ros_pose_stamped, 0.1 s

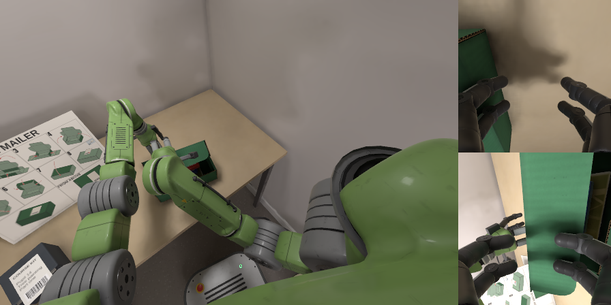R 510 20 199, 73 1 -68, -68 -1 -73, 45, tips 18 -30 130, 18 31 130, -18 30 130, -18 -30 131. L 683 49 69, 10 -22 -97, 99 -1 10, 67, tips 18 41 147, 18 -42 146, -18 -42 146, -18 41 147. Base. Camera 100 -30 713, 54 -24 -81, -41 -91 0
right_pose: {position: {x: 0.5103, y: 0.0205, z: 0.1992}, orientation: {x: -0.652, y: 0.645, z: -0.278, w: 0.285}}
right_gripper: {position: 0.0449}
right_thumb: {thumb_x: 0.0181, thumb_y: -0.0304, thumb_z: 0.1304}
right_index: {index_x: 0.0184, index_y: 0.0305, index_z: 0.1304}
right_middle: {middle_x: -0.0184, middle_y: 0.0304, middle_z: 0.1303}
right_ring: {ring_x: -0.0184, ring_y: -0.0299, ring_z: 0.1311}
left_pose: {position: {x: 0.6832, y: 0.0492, z: 0.0687}, orientation: {x: 0.710, y: 0.693, z: -0.043, w: 0.115}}
left_gripper: {position: 0.0669}
left_thumb: {thumb_x: 0.0182, thumb_y: 0.0411, thumb_z: 0.1471}
left_index: {index_x: 0.0184, index_y: -0.0418, index_z: 0.1463}
left_middle: {middle_x: -0.0184, middle_y: -0.0418, middle_z: 0.1462}
left_ring: {ring_x: -0.0184, ring_y: 0.0409, ring_z: 0.1468}
base: {forward: 0.0000, left: 0.0000, turn_left: 0.000}

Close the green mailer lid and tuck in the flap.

right_pose: {position: {x: 0.5097, y: 0.0187, z: 0.1889}, orientation: {x: -0.663, y: 0.655, z: -0.254, w: 0.259}}
right_gripper: {position: 0.0442}
right_thumb: {thumb_x: 0.0181, thumb_y: -0.0296, thumb_z: 0.1304}
right_index: {index_x: 0.0184, index_y: 0.0293, index_z: 0.1307}
right_middle: {middle_x: -0.0184, middle_y: 0.0288, middle_z: 0.1315}
right_ring: {ring_x: -0.0184, ring_y: -0.0296, ring_z: 0.1310}
left_pose: {position: {x: 0.6819, y: 0.0489, z: 0.0671}, orientation: {x: 0.709, y: 0.694, z: -0.043, w: 0.117}}
left_gripper: {position: 0.0720}
left_thumb: {thumb_x: 0.0182, thumb_y: 0.0409, thumb_z: 0.1471}
left_index: {index_x: 0.0184, index_y: -0.0474, index_z: 0.1458}
left_middle: {middle_x: -0.0184, middle_y: -0.0438, middle_z: 0.1472}
left_ring: {ring_x: -0.0184, ring_y: 0.0408, ring_z: 0.1469}
base: {forward: 0.0001, left: 0.0000, turn_left: 0.000}
